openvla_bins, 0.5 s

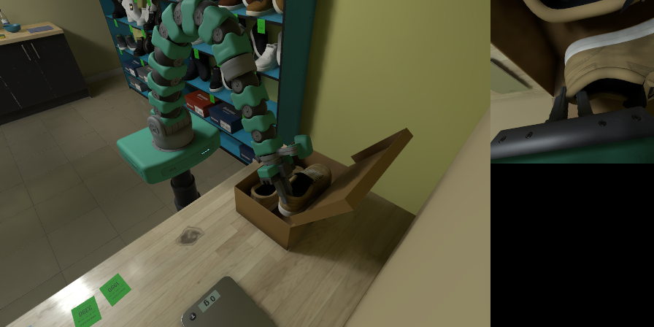R 129 105 775, 36 91 20, 72 -41 56, 15. Camera 750, -3 -75 -66

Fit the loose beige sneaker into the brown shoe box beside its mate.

131 162 156 128 128 128 0
